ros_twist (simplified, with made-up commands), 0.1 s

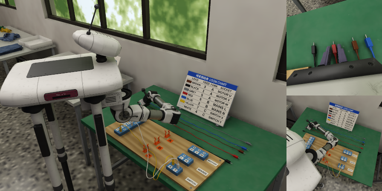R 455 572 22, -34 62 -70, 87 50 1, 20. Base. Camera 116 -1170 1080, 18 86 -48, 97 -23 -5

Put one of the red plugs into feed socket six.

twist: {linear: {x: 0.000, y: 0.000, z: 0.000}, angular: {x: 0.00, y: 0.00, z: 0.00}}
gripper: {position: 0.000}
cmd_vel: {linear: {x: 0.000, y: 0.000}, angular: {z: 0.00}}
